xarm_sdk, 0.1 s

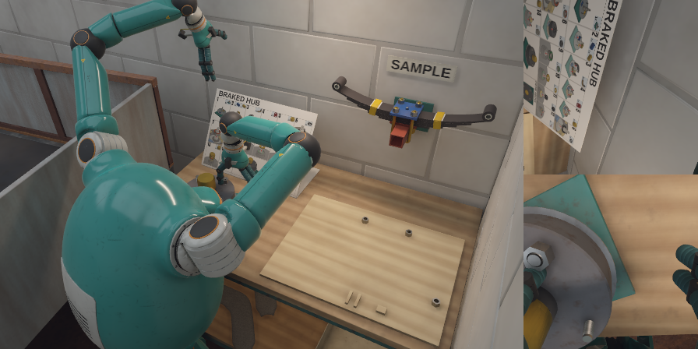R 362 109 118, 0 0 -100, 31 -95 0, 110, tips 0 -65 146, 12 62 147, -12 63 147. L 518 355 439, 48 10 -87, 76 44 47, 126, tips 0 86 138, 12 -85 140, -12 -86 139. Base. Camera -316 -777 1010, 53 60 -61, 73 -68 -4
right.set_servo_cartesian([362.1, 109.2, 118.1, 180.0, -0.2, 17.9])
right.set_gripper_position(745)
right.move_thumb(0.0, -65.1, 145.8)
right.move_index(11.5, 62.3, 147.1)
right.move_middle(-11.5, 62.6, 146.7)
left.set_servo_cartesian([517.5, 354.7, 438.7, 151.4, 7.9, 115.6])
left.set_gripper_position(850)
left.move_thumb(0.0, 86.4, 138.4)
left.move_index(11.5, -85.0, 139.7)
left.move_middle(-11.5, -85.7, 139.5)
base.move(0.0, 0.0, 0.0)

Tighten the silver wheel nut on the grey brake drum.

right.set_servo_cartesian([373.2, 117.0, 118.1, 179.8, -0.1, 17.8])
right.set_gripper_position(743)
right.move_thumb(0.0, -64.6, 145.9)
right.move_index(11.5, 62.7, 147.0)
right.move_middle(-11.5, 62.9, 146.7)
left.set_servo_cartesian([517.6, 355.6, 438.2, 151.4, 7.9, 115.6])
left.move_thumb(0.0, 86.9, 138.7)
left.move_index(11.5, -84.4, 140.4)
left.move_middle(-11.5, -85.9, 139.6)
